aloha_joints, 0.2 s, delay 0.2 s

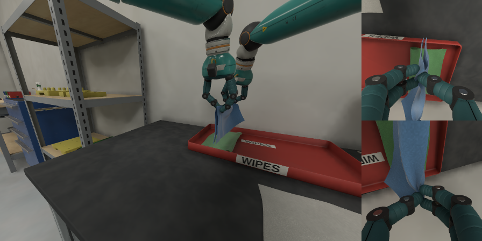R joints 103 35 -88 42 -89 59 152, 748 -163 179, 52 3 -86, 42 86 28, 0, tips 0 -7 143, 12 5 146, -12 4 145. L joints 109 19 -81 52 -82 76 121, 586 -79 177, 20 -15 -97, 42 91 -5, 0, tips 0 3 141, 12 -11 145, -12 -11 145. Torso joints 480. Base. Head 5 15. Camera 201 8 234, 96 8 -26, 9 -100 0
[1.904, 0.328, -1.422, 0.906, -1.425, 1.328, 2.114, 0.00, 0.000, 0.003, 0.141, 0.012, -0.011, 0.145, -0.012, -0.011, 0.145, 1.794, 0.606, -1.542, 0.735, -1.553, 1.034, 2.652, 0.00, 0.000, -0.007, 0.143, 0.012, 0.005, 0.146, -0.012, 0.004, 0.145, 0.480, 0.000, 0.000, 0.000, 0.088, 0.262]

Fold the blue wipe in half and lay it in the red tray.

[1.904, 0.332, -1.422, 0.911, -1.425, 1.328, 2.116, 0.00, 0.000, -0.011, 0.133, 0.012, 0.002, 0.139, -0.012, 0.002, 0.139, 1.794, 0.605, -1.543, 0.734, -1.554, 1.033, 2.653, 0.00, 0.000, 0.009, 0.134, 0.012, -0.010, 0.138, -0.012, -0.010, 0.138, 0.480, 0.016, -0.046, 0.014, 0.087, 0.262]
